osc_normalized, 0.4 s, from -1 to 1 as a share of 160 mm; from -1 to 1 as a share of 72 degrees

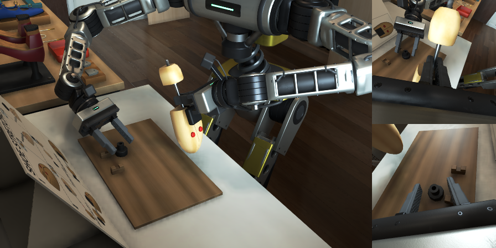R 469 -37 801, -6 85 -52, 100 7 0, 52. L 360 73 925, 8 -91 -41, -100 -8 0, 7. Base. Camera 1029 693 1418, -63 -57 -53, -67 74 0

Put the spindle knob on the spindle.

[0.000, 0.000, 0.000, 0.000, 0.000, 0.000, 0.77, 0.000, 0.000, 0.000, 0.000, 0.000, 0.000, 0.99, 0.000, 0.000, 0.000]
